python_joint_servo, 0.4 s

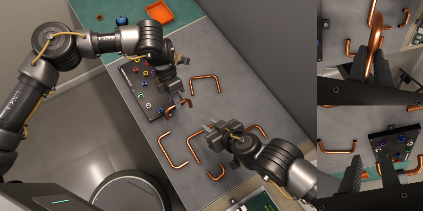R joints 108 48 -119 125 -35 -10 -76, 512 -176 1014, 35 50 -79, -83 55 -1, 26. L joints 95 6 -98 69 -64 38 127, 534 -42 1016, -33 -48 -81, -46 -67 58, 13. Torso joints 762. Base. Camera 271 -113 1745, 30 16 -94, 44 -90 -2
right.servo_j([1.886, 0.844, -2.072, 2.179, -0.610, -0.172, -1.323])
right.gripper.move(0.026)
left.servo_j([1.656, 0.107, -1.715, 1.209, -1.114, 0.659, 2.214])
left.gripper.move(0.013)
torso.move(0.762)
base.move(0.000, 0.000, 0.000)

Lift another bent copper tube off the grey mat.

right.servo_j([1.972, 0.714, -2.194, 2.163, -0.920, -0.025, -1.242])
right.gripper.move(0.032)
left.servo_j([1.774, 0.126, -1.915, 1.278, -1.193, 0.476, 2.176])
left.gripper.move(0.000)
torso.move(0.760)
